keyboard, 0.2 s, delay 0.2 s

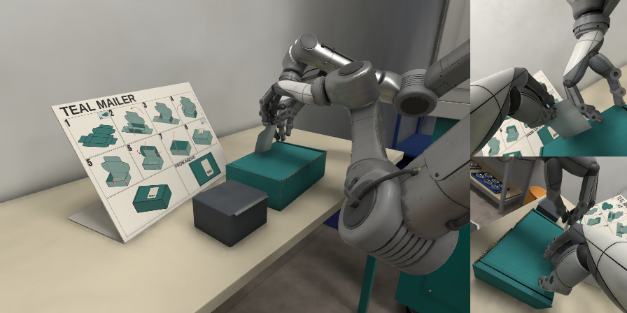R 142 250 841, 5 100 -4, -62 0 -78, 32, tips 15 27 134, 25 75 136, 7 74 136, -11 75 131. L 95 185 760, -45 82 36, 64 57 -51, 0, tips 18 -46 133, 26 -57 135, 6 -59 135, -12 -57 130. Base. Camera 372, 0 36 93, 100 1 0

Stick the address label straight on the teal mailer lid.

R> x1 L> thumb 1 4 2 index 0 -2 1 middle -1 -2 1 ring 0 -1 1
